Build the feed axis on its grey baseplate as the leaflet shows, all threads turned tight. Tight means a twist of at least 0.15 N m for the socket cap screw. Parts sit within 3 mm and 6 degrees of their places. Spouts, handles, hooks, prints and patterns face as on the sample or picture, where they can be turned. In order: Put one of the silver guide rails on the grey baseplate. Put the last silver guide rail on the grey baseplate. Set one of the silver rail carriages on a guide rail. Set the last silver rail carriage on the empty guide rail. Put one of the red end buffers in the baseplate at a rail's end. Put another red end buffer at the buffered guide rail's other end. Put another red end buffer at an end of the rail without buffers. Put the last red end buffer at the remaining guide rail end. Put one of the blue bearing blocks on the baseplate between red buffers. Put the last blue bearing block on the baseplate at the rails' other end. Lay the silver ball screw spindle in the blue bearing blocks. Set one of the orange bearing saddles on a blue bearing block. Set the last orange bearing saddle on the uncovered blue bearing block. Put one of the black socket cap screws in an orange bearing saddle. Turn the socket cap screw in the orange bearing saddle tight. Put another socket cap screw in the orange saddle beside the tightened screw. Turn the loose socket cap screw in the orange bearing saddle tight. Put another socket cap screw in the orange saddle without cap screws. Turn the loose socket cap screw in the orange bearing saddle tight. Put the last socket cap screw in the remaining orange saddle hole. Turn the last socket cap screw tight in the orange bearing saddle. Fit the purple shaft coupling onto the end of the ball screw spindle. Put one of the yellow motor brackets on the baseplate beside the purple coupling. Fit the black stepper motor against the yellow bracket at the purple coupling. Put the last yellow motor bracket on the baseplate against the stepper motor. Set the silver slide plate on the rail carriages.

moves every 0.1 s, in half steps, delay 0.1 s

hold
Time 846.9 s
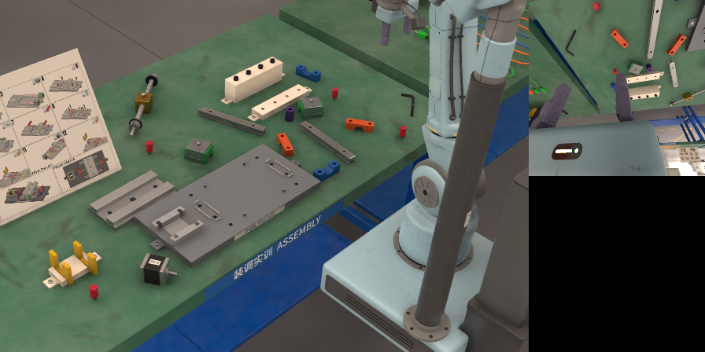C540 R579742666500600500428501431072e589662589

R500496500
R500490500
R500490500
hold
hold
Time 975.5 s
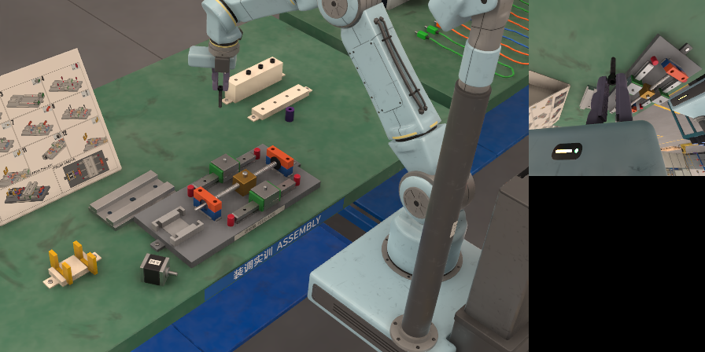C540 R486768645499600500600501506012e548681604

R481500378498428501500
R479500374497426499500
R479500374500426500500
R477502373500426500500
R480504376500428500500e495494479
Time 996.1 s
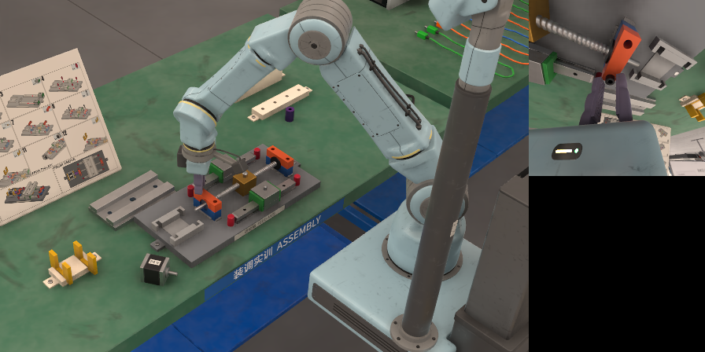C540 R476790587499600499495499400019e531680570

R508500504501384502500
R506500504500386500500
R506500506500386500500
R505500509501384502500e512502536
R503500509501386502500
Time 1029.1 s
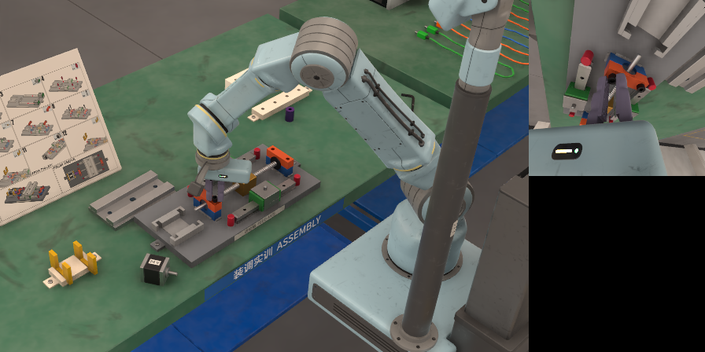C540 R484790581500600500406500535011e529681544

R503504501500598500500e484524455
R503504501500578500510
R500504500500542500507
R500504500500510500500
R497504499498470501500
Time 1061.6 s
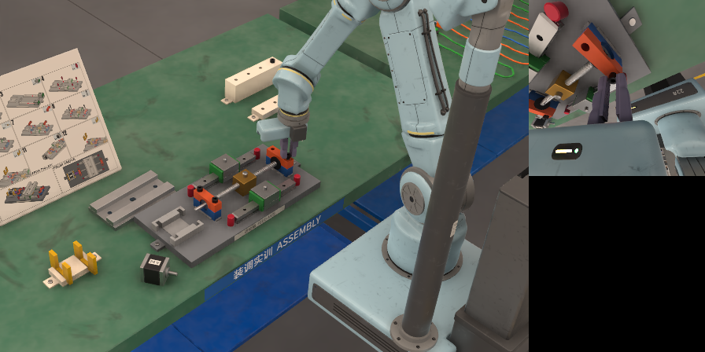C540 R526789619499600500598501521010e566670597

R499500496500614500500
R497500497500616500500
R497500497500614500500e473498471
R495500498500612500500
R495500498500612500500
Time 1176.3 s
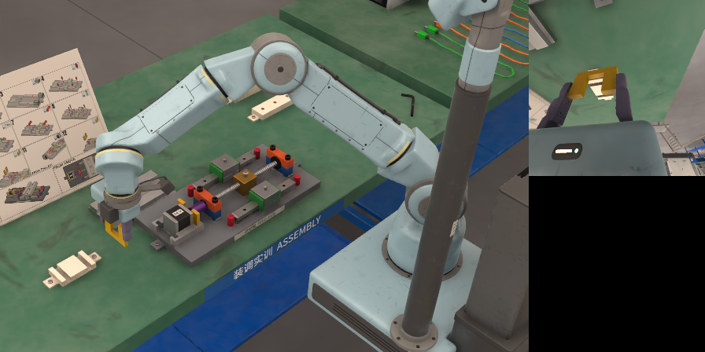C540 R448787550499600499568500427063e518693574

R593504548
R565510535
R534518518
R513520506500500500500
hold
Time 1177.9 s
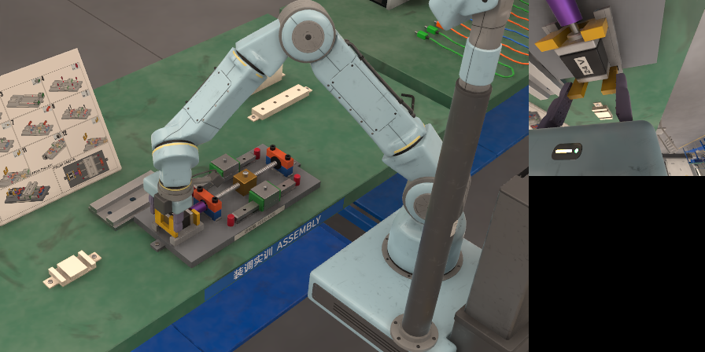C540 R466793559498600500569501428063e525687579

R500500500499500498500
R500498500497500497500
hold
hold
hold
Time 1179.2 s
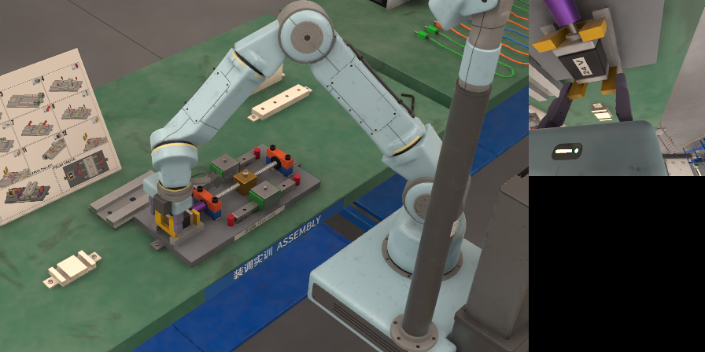C540 R466793559499600499569500428063e525687579

R500506500
R500508500
R500508500
R500508500
R500510500
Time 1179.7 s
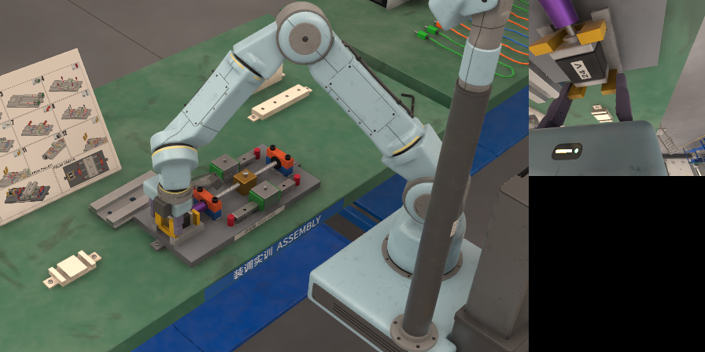C540 R466795559499600499569500428063e524688579

R500510500
R500508500
R500506500
hold
hold
R500500500
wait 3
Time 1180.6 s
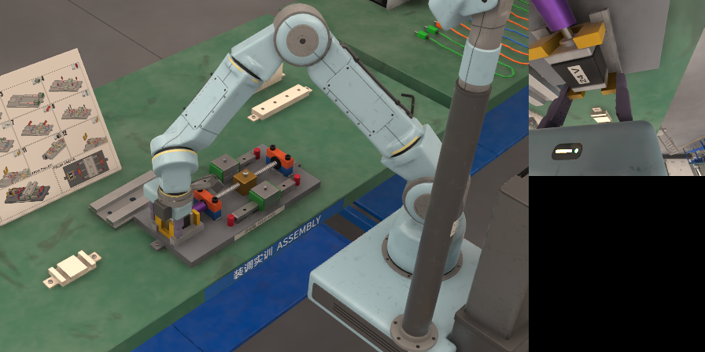C540 R466797559499600499569500428063e523689579

R500500500500500500510
R500500500500500500508
hold
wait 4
R501498497
R503484497
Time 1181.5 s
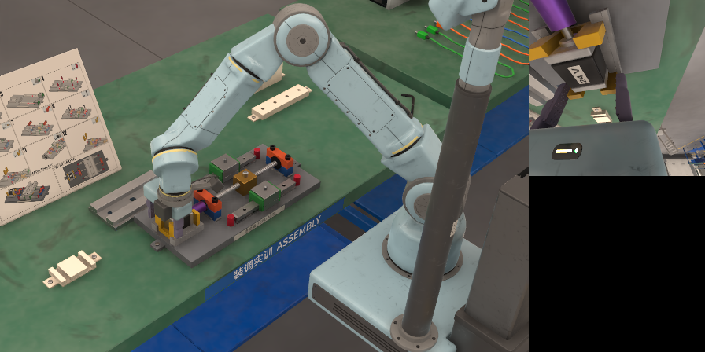C540 R466796559499600499569500428071e523689579

R502468499
R498452505
R489444512500500500460
R472456535500500500460
R453476561500498500460
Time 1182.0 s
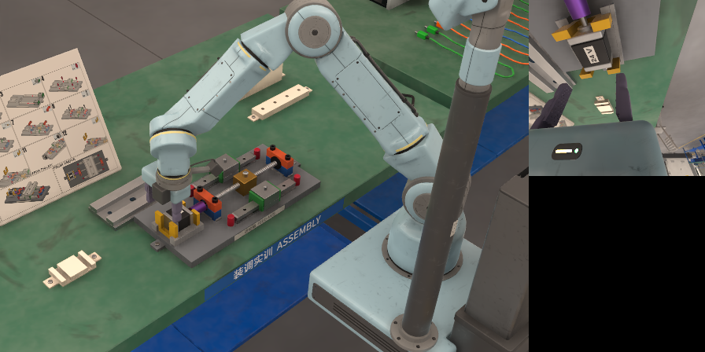C540 R463784563499600500569500428062e528685580

R437494581
R430502592497498499500
R427520595
R430538596500498500500
R438554583
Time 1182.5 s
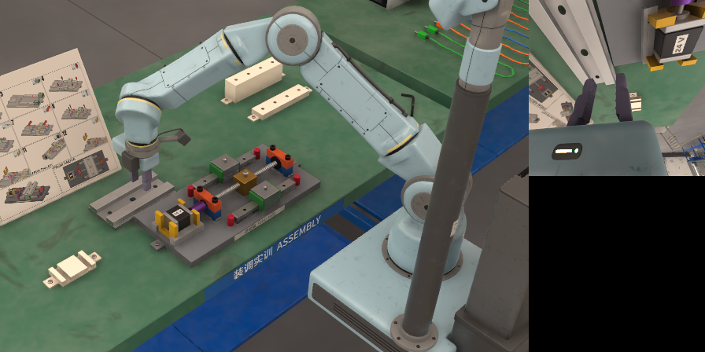C540 R445788587500600498570499429031e518699591

R449558566
R468546541
R485526518
R495510504
hold
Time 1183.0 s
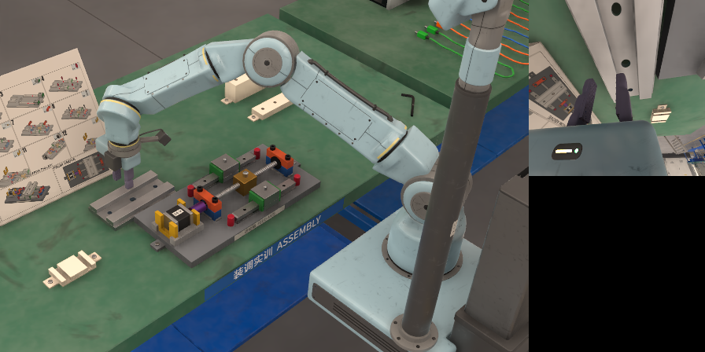C540 R437798598500600499571499429031e512712595

hold
hold
R500502500
R500506500
R500512500
R502520499
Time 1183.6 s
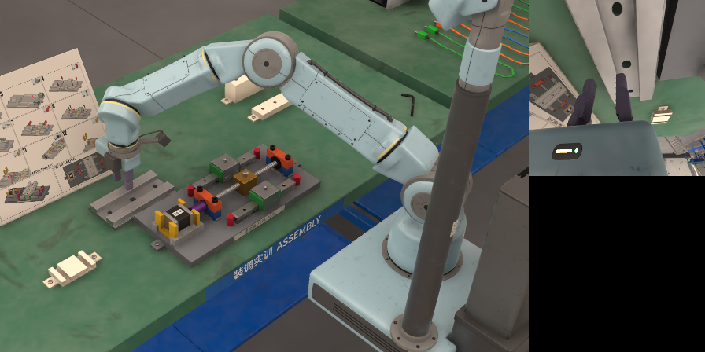C540 R437799598500600499571499429031e511712596

R500524500503500501500
R498522501
R498516501
R499508503
R499502503
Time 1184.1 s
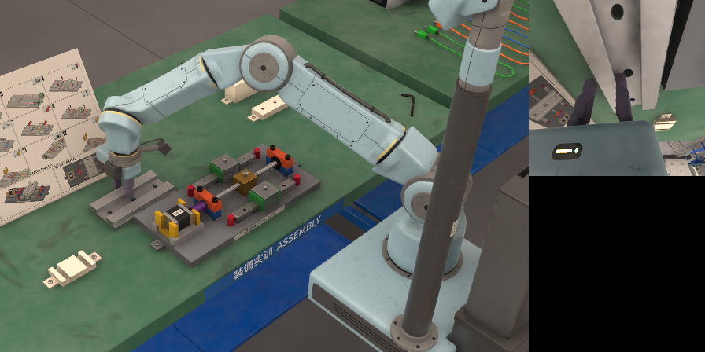C540 R437804598499600500571500429031e510715596

hold
hold
R500500500500500500470
hold
hold
hold
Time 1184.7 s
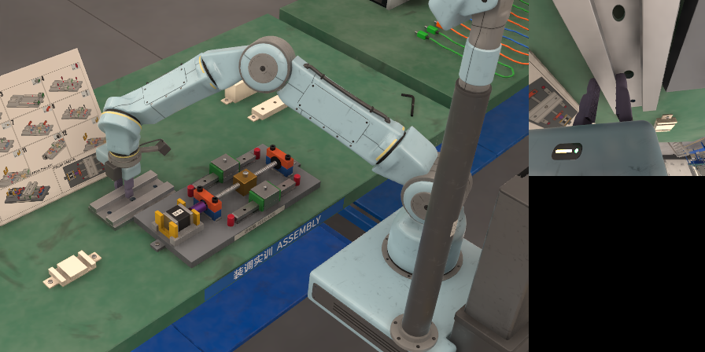C540 R437804598499600500571501429024e510715596

hold
hold
hold
hold
R500492500
R500480500
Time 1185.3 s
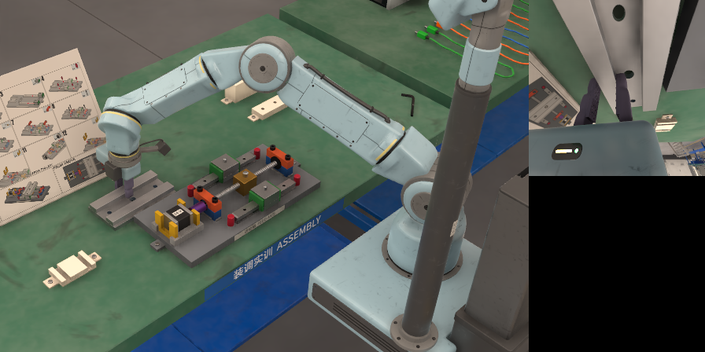C540 R437804598499600500571501429024e510715596

R502450499500502500500
R509422501500506500500
R534406505500524500500
R562410508498542501500
R589430512498560501500
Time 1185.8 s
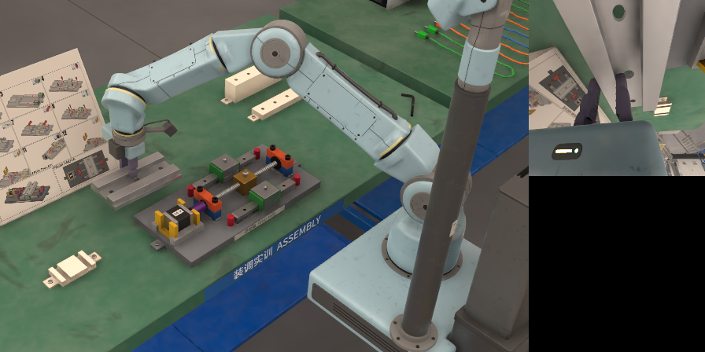C540 R444785599498600500557501418024e519700594

R606458512499572498500
R611482514499574498500e572428494
R613492514500576500500
R613496514499576498500
R612496512499576498500
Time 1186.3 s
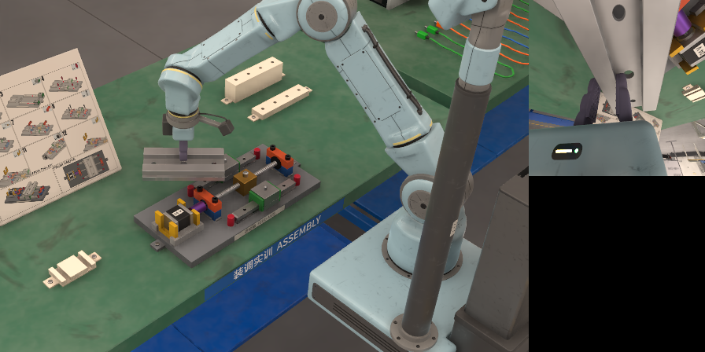C540 R470780603498600501496501400024e536683592

R611496514500576500500
R608498513498574501500
R597502511497564499500
R579510508499552498500
R544516504499530498500
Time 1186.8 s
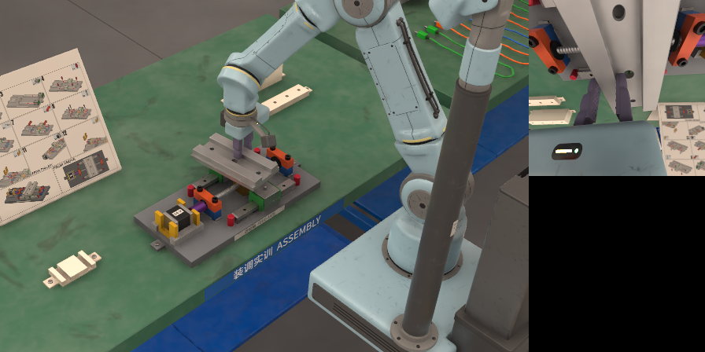C540 R501782607500600501431500427024e553670585

R518520502500512500500
R503512501500504500500
hold
R500496500
hold
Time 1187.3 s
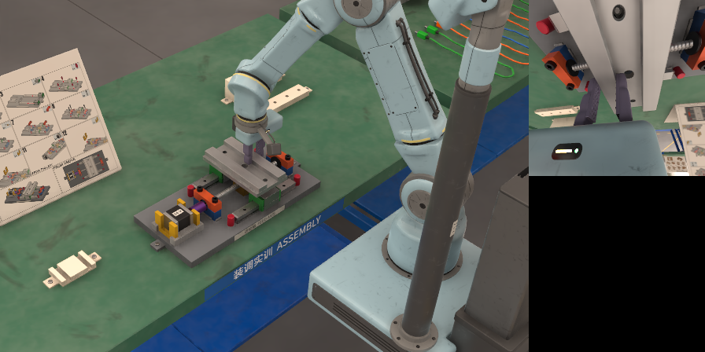C540 R503785607500600501427501432024e552671586

hold
hold
R500498500498500501500
R500500500
R501500502499500503500
R503502501
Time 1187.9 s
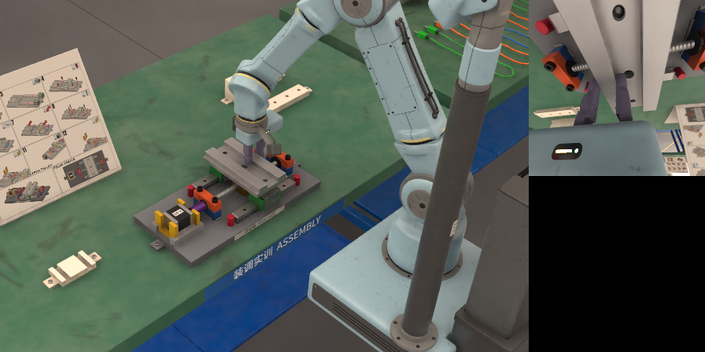C540 R503786607500600500427500432024e552671586

R503502501498500501500
R500504500
R500504500
R502504499
R502504499
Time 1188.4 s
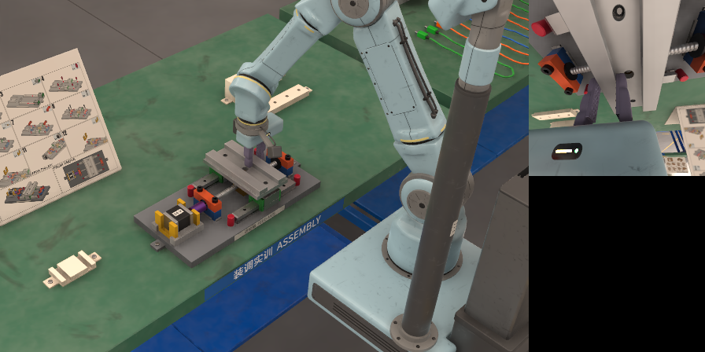C540 R503788607500600500427500432024e550672587

R500506500
R500506500
R500506500
hold
hold
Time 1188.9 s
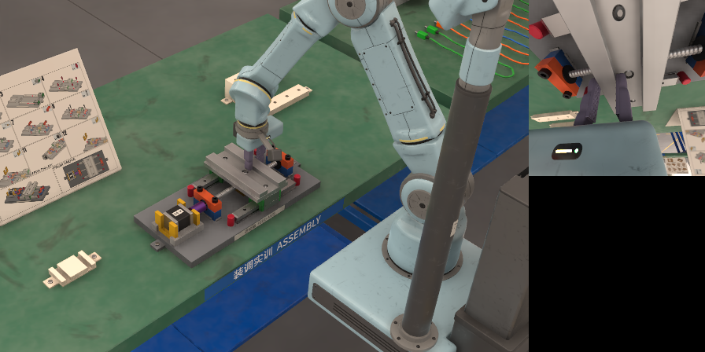C540 R503789607500600500427500432024e549672588

R500496500
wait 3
R500500500500500500510
R500500500500500500506
hold
hold
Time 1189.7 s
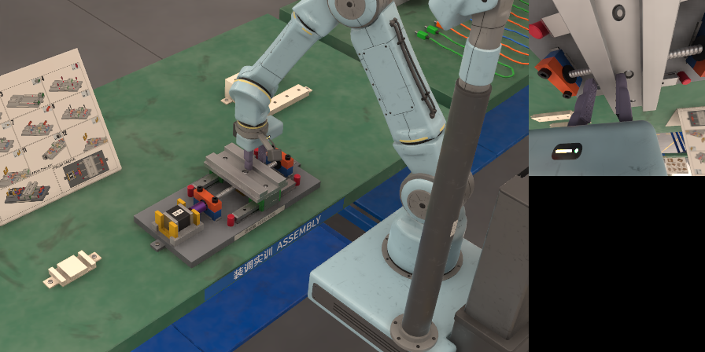C540 R503789607500600500427500432030e549672588

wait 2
R497500499
R497494497
R499478498
R500458500500500500540
R500432500500500500540
R502414499500500500540
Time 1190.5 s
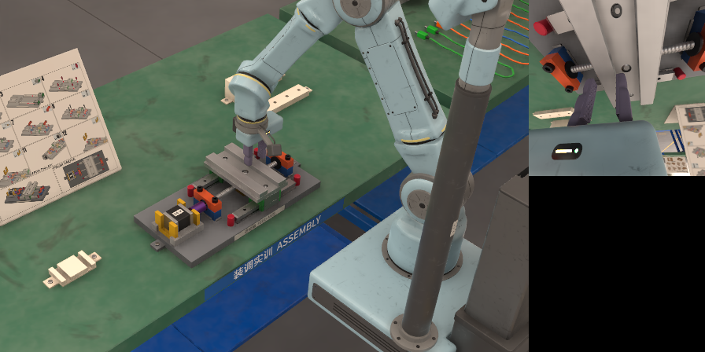C540 R503783607500600500427500432037e555669584

R503410501
R503422501
R500446500
R500470500
R499490503
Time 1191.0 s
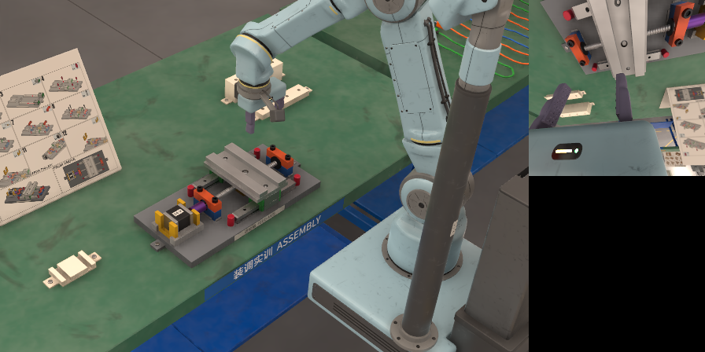C540 R503762607499600500427500432072e564664578

hold
R500500500
hold
hold
hold
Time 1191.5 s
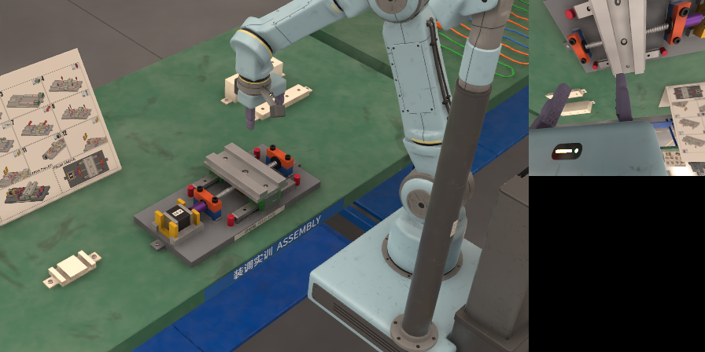C540 R503762607500600500427500432072e565664578

hold
hold
hold
hold
hold
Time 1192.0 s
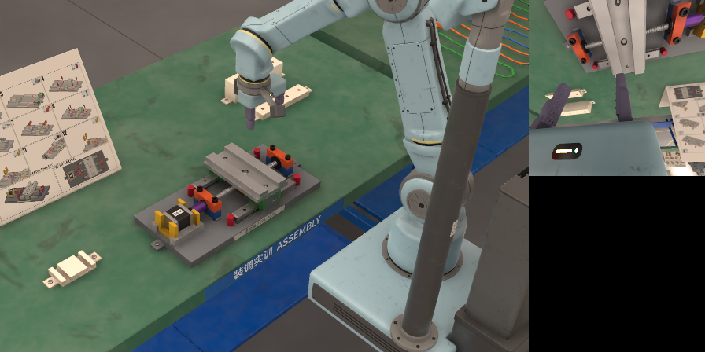C540 R503762607500600500427500432072e565664578

done
